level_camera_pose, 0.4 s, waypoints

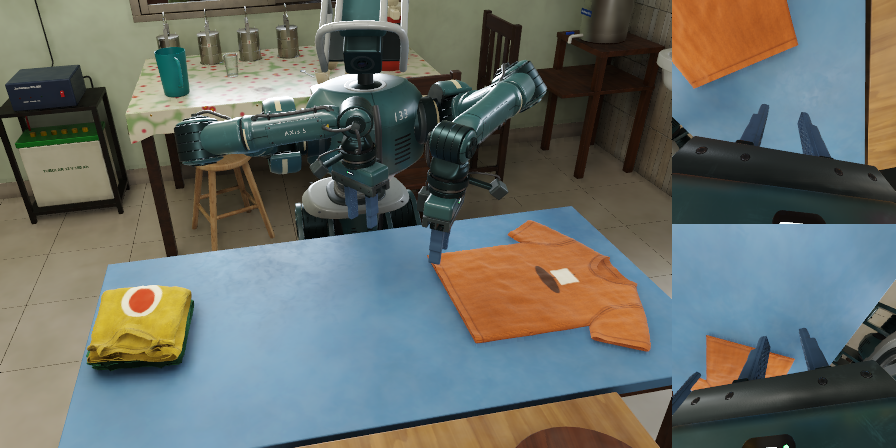R 31 587 996, 4 100 2, -68 1 74, 42. L 164 591 877, -5 100 1, -39 -2 -92, 42. Base. Camera 1578, -2 52 86, 100 4 0
R508647499504600502432501574042 L541648469495600501461498408042 B500500500

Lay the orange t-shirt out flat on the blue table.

R530658515501600501406501533039 L554659464498600502423500436039
